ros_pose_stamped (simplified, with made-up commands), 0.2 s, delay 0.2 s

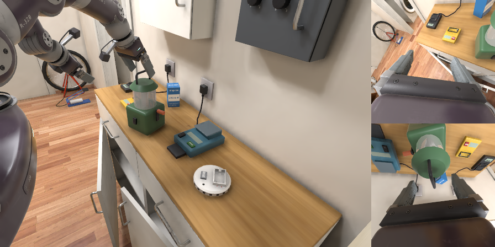R 507 268 258, 42 21 -88, -43 90 0, 88. L 311 374 253, 46 64 -62, 38 -77 -52, 94. Camera 258 -478 534, 43 71 -55, 87 -50 4
right_pose: {position: {x: 0.5074, y: 0.2679, z: 0.2585}, orientation: {x: -0.212, y: 0.946, z: 0.056, w: 0.237}}
right_gripper: {position: 0.0885}
left_pose: {position: {x: 0.3115, y: 0.3743, z: 0.2532}, orientation: {x: -0.893, y: -0.106, z: -0.293, w: 0.323}}
left_gripper: {position: 0.0940}

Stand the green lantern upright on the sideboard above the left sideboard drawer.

right_pose: {position: {x: 0.4643, y: 0.2469, z: 0.3124}, orientation: {x: -0.212, y: 0.947, z: 0.055, w: 0.235}}
right_gripper: {position: 0.0939}
left_pose: {position: {x: 0.3113, y: 0.3740, z: 0.2536}, orientation: {x: -0.893, y: -0.106, z: -0.293, w: 0.324}}
